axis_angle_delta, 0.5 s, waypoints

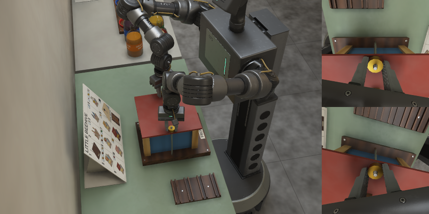R 366 -81 991, 0 0 -100, -97 -25 0, 29. L 415 138 990, 0 0 -100, 90 -43 0, 29. Base. Camera 868 1213 2382, -24 -64 -73, -92 38 -3

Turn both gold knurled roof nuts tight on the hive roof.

right rotation: 0.00 0.00 -1.00 29.1; gripper: 0.0
left position: -0.1 0.0 0.1; rotation: 0.00 0.00 -1.00 28.7; gripper: 0.0
base: 0.1 0.0 0.0
